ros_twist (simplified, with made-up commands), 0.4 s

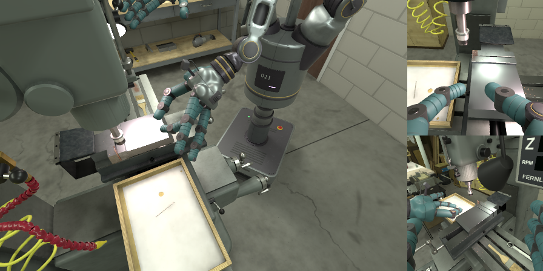R 538 -412 1366, 92 26 -28, 23 -97 -13, 202, tips 0 -119 232, 37 116 235, 0 116 235, -37 116 235. L 838 -191 1170, 71 -50 -51, -57 -82 1, 36, tips 0 33 232, 37 -164 207, 0 -31 235, -37 -164 207. Camera 1185 169 1671, -54 -32 -77, -49 87 -2

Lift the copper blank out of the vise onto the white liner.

right_twist: {linear: {x: 0.000, y: 0.000, z: 0.000}, angular: {x: 0.00, y: 0.00, z: 0.00}}
right_gripper: {position: 0.202}
right_thumb: {thumb_x: 0.000, thumb_y: 0.000, thumb_z: 0.000}
right_index: {index_x: 0.000, index_y: 0.000, index_z: 0.000}
right_middle: {middle_x: 0.000, middle_y: 0.000, middle_z: 0.000}
right_ring: {ring_x: 0.000, ring_y: 0.000, ring_z: 0.000}
left_twist: {linear: {x: 0.164, y: -0.107, z: -0.061}, angular: {x: -0.21, y: -0.32, z: -0.03}}
left_gripper: {position: 0.036}
left_thumb: {thumb_x: 0.000, thumb_y: 0.000, thumb_z: 0.000}
left_index: {index_x: 0.000, index_y: 0.000, index_z: 0.000}
left_middle: {middle_x: 0.000, middle_y: 0.000, middle_z: 0.000}
left_ring: {ring_x: 0.000, ring_y: 0.000, ring_z: 0.000}
